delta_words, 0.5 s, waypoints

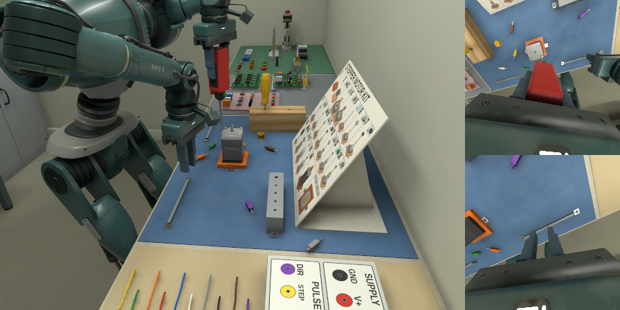R -123 405 701, -1 100 -1, -39 -1 -92, 22. L -48 239 878, 0 100 -1, -61 -1 -79, 42. Base. Camera 516, -2 48 88, 100 5 0

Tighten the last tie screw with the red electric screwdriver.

R right 0 tipaway 0 L right 1 down 17 close 10
